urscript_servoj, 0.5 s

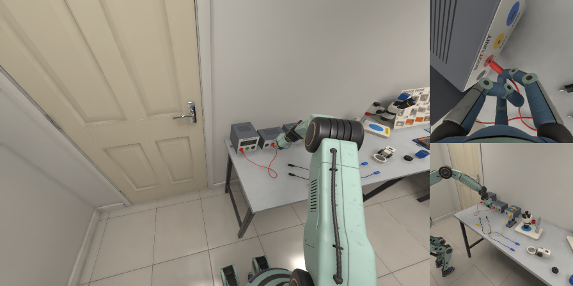R joints 33 53 69 34 33 122, 605 -346 819, 42 0 -91, -91 0 -42, 15, tips 0 27 99, 4 7 145, -9 6 146. Torso joints 247. Base. Camera 53 192 1498, 70 -16 -70, -22 -98 0
servoj([0.5769, 0.9278, 1.2046, 0.5988, 0.5772, 2.1318])
rq_move(229)
set_thumb([0.000, 0.027, 0.099])
set_index([0.004, 0.007, 0.145])
set_middle([-0.009, 0.006, 0.146])
set_torso([0.247])
set_base([0.000, 0.000, 0.0000])

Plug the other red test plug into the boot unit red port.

servoj([0.5758, 0.9403, 1.1888, 0.6010, 0.5767, 2.1331])
rq_move(255)
set_thumb([0.000, 0.027, 0.100])
set_index([-0.003, 0.002, 0.141])
set_middle([-0.002, 0.002, 0.143])
set_base([0.000, 0.000, 0.0002])
